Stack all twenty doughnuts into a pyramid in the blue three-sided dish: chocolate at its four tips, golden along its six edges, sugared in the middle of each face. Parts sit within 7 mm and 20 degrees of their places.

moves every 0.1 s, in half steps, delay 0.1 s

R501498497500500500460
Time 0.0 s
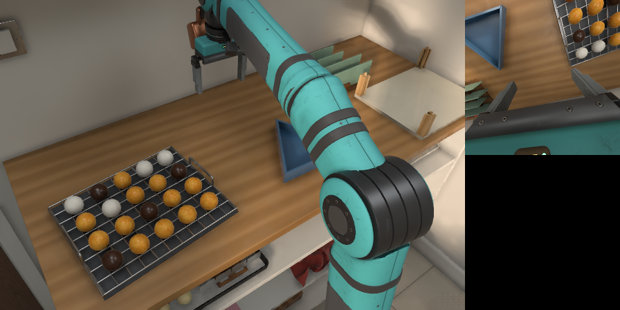C544 R495639460500600500414500449110

R501502488500500500460
R498510474500502500460
R495526448500504500475
R493542422500506500500
R491554401500508500500
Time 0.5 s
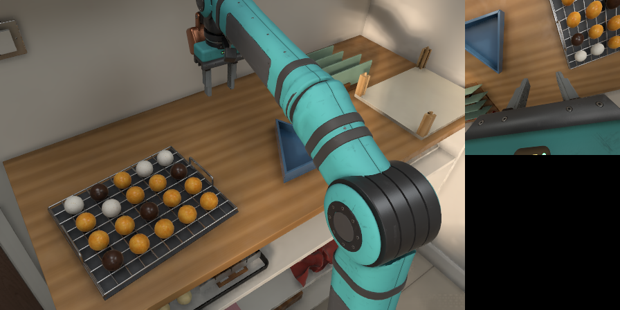C544 R494643453500600500413500450053

R489562390501510502500
R488566387501510502500
R489568386500510500500
R489570386500510500500
R490572387500510500500
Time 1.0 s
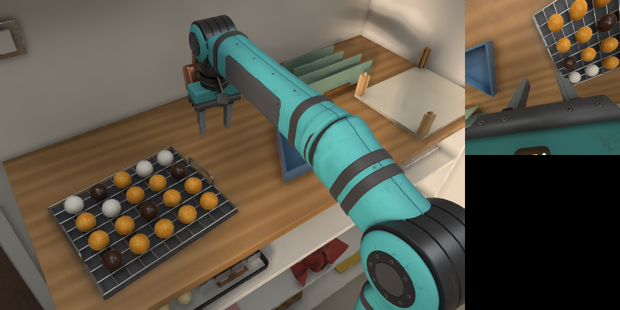C544 R492658430500600500410500457053

R489574390500508500500
R489576395500508500500
R491572410498506501500
R494564429499506503500
R498548454
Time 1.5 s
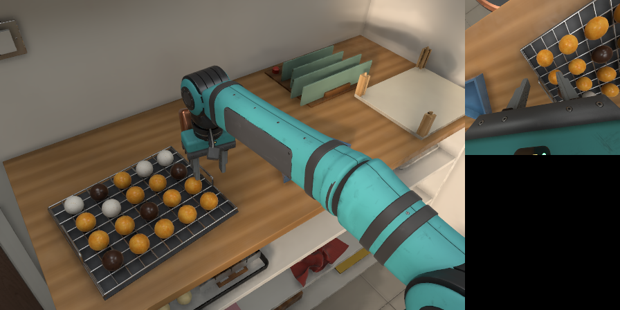C544 R490673410500600500408500462053

R499532473
R501516488500502500500
R500508496
hold
hold
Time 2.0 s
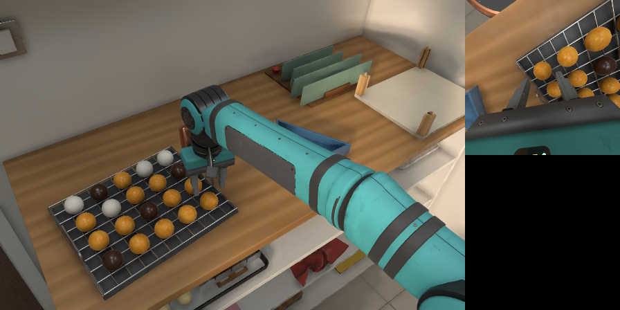C544 R489678407500600500407500463053

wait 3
R502502499
R502524499
R502546499
R500560500
R500558500
R502542499
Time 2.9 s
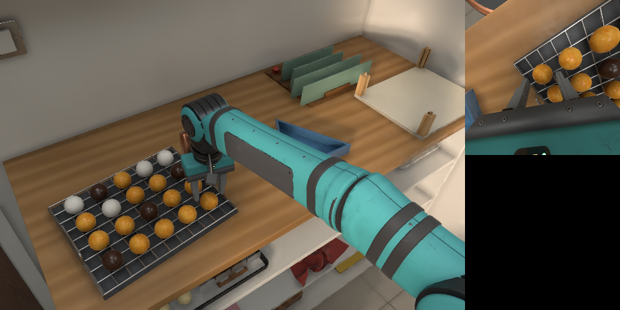C544 R489685407500600500407500463053

R501526497
hold
R501502497500498500489
hold
hold
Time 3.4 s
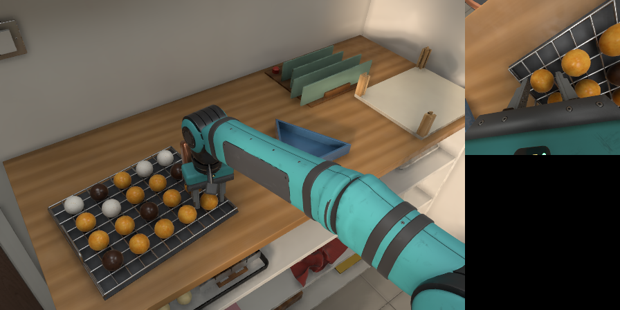C544 R489690407500600500407500463044

hold
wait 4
R503494501
R509476504501502502500
R520458512
R547442529
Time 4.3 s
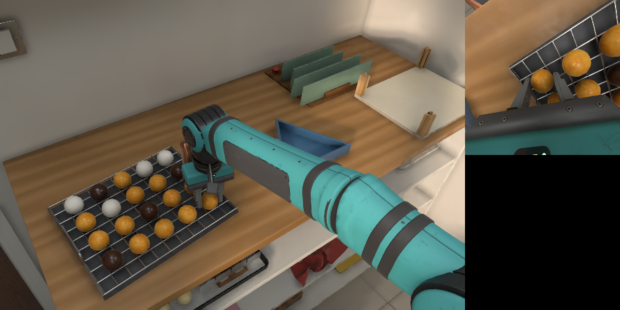C544 R490689407500600500407500463042

R574438547
R598446561
R612458570
R618470573
R619478575
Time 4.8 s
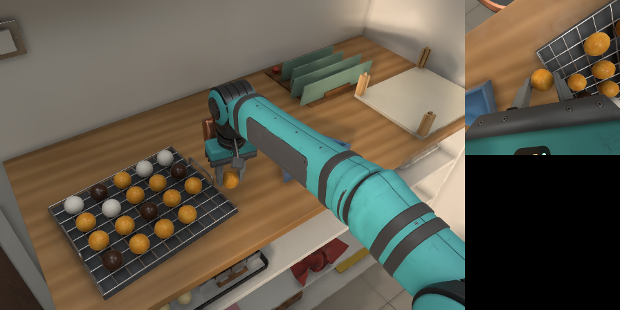C544 R507678418499600500407499463042

R622484576
R622490576
R622494576
R622498576
R622504576
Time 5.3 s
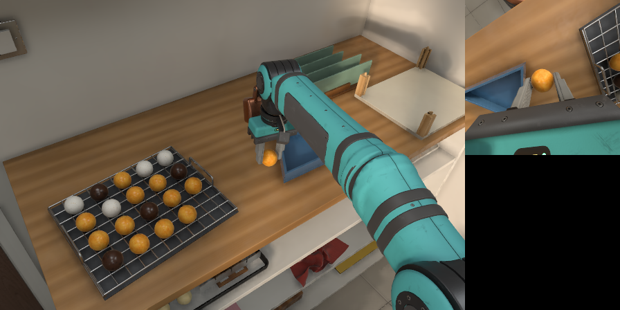C544 R531675434499600500407499463042

R622508576
R621514574
R615520572
R598524561
R577528547
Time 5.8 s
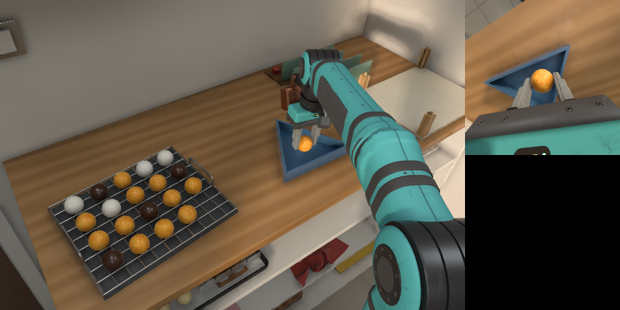C544 R556678450499600500407499463042

R547524529
R525518514
R509510504
hold
hold
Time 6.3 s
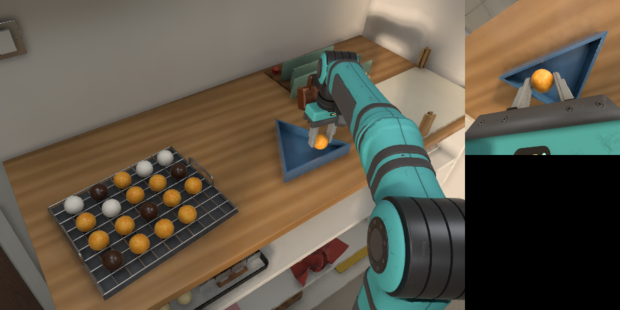C544 R564683455499600500407499463042

hold
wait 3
R501500497
R502512495502498499500
R502524495
R502534495
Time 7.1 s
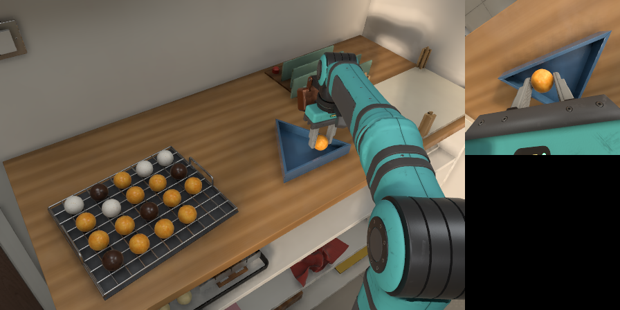C544 R565684455500600501407500462042

R500536496
R501530497
R499520498
R499510498
R498504496
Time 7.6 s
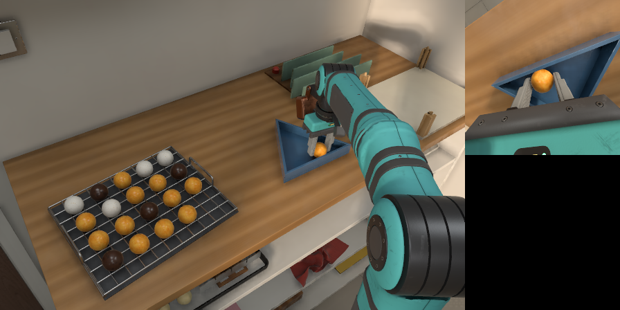C544 R565691455500600501407500462042

hold
hold
hold
R499498498500500500510
hold
hold
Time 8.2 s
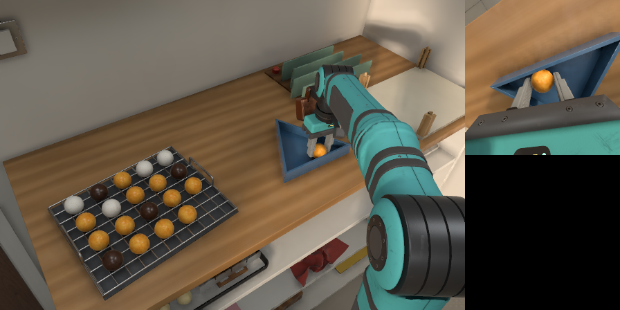C544 R565691455500600501407500462052

hold
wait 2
R499492498
R496472497499500498500
R487446493499502498500
R462420488499506498500
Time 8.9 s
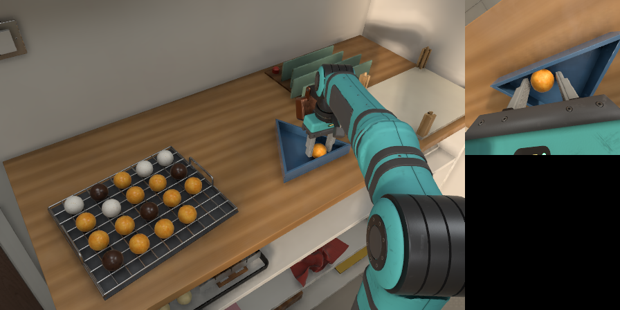C544 R564689455500600500407500462052

R435406480500510500500
R405412474500514500500
R384426469500518500500
R371446466498520501500
R364460466498522501500
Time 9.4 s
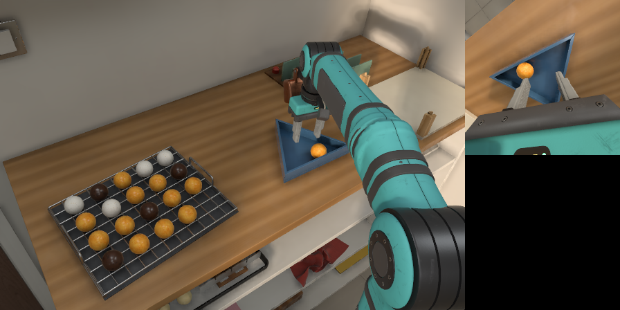C544 R548672451501600500404501471052

R360474463499522503500
R359484464501522502500
R358490462501520502500
R356498463501522502500
R356504463499522503500
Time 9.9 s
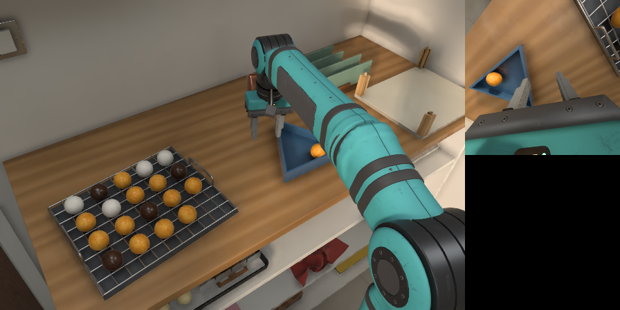C544 R519668444501600500401501486052

R357510465499522503500
R359514464498522501500
R359520464498520501500
R360526463498520501500
R367532466501520502500
